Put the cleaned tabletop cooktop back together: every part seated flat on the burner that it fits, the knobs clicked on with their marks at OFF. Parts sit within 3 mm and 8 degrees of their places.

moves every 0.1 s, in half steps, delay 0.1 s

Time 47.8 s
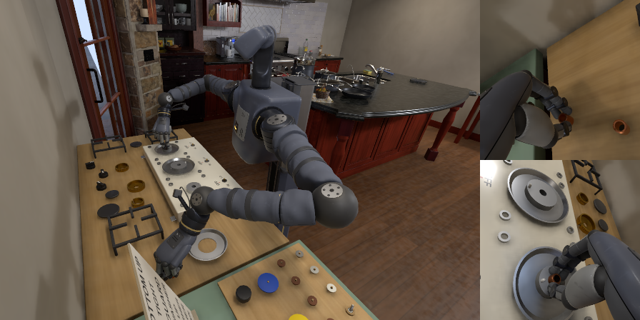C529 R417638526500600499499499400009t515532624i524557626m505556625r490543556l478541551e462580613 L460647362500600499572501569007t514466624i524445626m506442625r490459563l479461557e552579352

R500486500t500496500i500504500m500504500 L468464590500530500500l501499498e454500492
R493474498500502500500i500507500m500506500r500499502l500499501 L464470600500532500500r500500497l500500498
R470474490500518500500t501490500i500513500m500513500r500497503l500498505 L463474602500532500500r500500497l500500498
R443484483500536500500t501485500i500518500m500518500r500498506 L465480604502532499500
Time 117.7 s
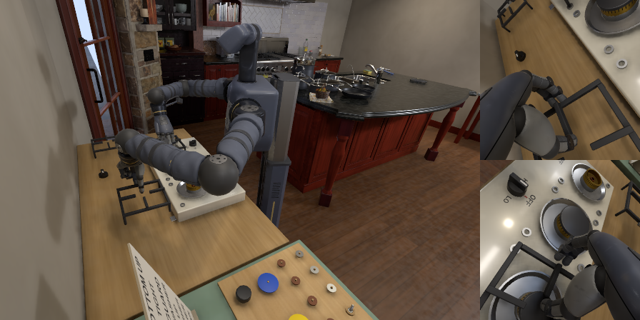C529 R423630516493599516549517414060t515508624i524583625m507583625r490542558l478541552e427587604 L419629433507599487550485414047t515485625i524423625m507423625r490459558l478459552e491577373

R449468540496514499500t500495500i500507500m500507500l500499503e518482532 L524464607
R424488561493520498500t500496500r500499504 L527468609r499498499
R410500571493524498500m500504500r500500502l500500502 L525470611
R408504572493524498500r500500502 L526476613
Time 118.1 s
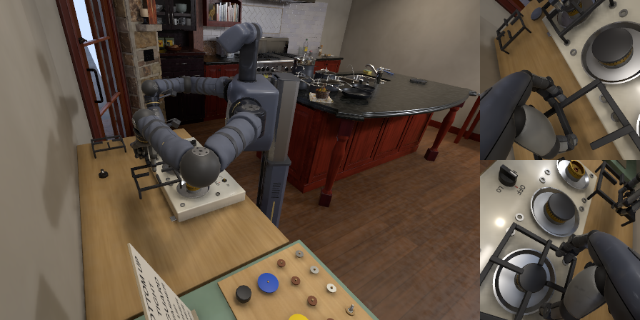C529 R411624525496599513539513409071t515504624i524590626m507590625r490540564l478539556e430584610 L424622456507599487550485414047t515484625i524423625m507423625r490458556l478458551e480574376

R410508569493522498500 L525484611e415486551
R411512567494522500500l500500502 L526494607e416484557
R413522566494524500500r500500501 L524500593e426486561
R417534565492522500500e509508508 L521504579e439492555
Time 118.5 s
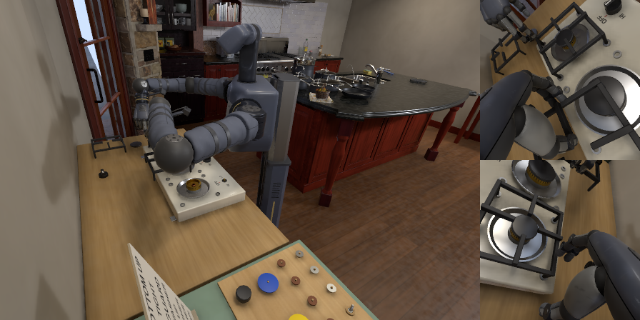C529 R389627541500600507521507402072t515503624i524590625m506590625r490541566l478539559e435586616 L430620481507599487549485414047t516484625i524423625m507423625r490457556l478458551e459571389

R422550564494520502500l501500501 L517510566e448498550
R425558559494520502500 L515516558e454504549
R432568553494518502500 L513526552e459512545
R438568547494516502500 L511532545e466514541
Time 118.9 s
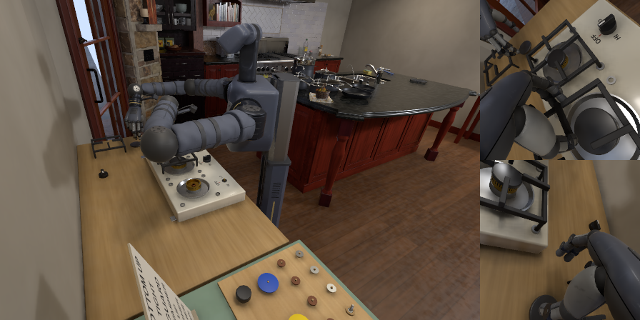C529 R373639553500600502507502400072t515503624i524590625m506590625r490541566l479539560e435590615 L433624494507599487550485414047t516484625i524423625m507423625r490457556l478458551e449572399

R455554533496512501500 L508534529e479514527
R471534521499508502500 L504532513
R486512508501504502500 L501518504
hold
